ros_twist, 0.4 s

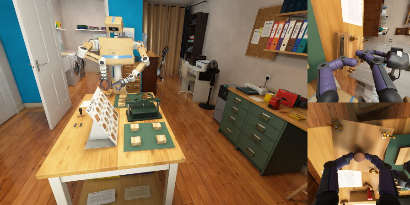R 319 -182 889, 0 0 -100, 28 96 0, 22, tips 0 -18 145, 0 20 146. L 371 -101 913, -5 -90 -43, -4 -43 90, 0, tips 0 0 146, 0 -11 108. Base. Camera 1986 -213 1464, -85 32 -41, 33 94 5

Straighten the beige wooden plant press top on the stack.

right_twist: {linear: {x: 0.017, y: -0.010, z: 0.000}, angular: {x: 0.00, y: 0.00, z: 0.26}}
right_gripper: {position: 0.007}
right_thumb: {thumb_x: 0.000, thumb_y: -0.003, thumb_z: 0.002}
right_index: {index_x: 0.000, index_y: 0.000, index_z: 0.000}
left_twist: {linear: {x: 0.000, y: 0.000, z: 0.000}, angular: {x: 0.00, y: 0.00, z: 0.00}}
left_gripper: {position: 0.000}
left_thumb: {thumb_x: 0.000, thumb_y: 0.000, thumb_z: 0.000}
left_index: {index_x: 0.000, index_y: 0.000, index_z: 0.000}
cmd_vel: {linear: {x: 0.000, y: 0.000}, angular: {z: 0.000}}
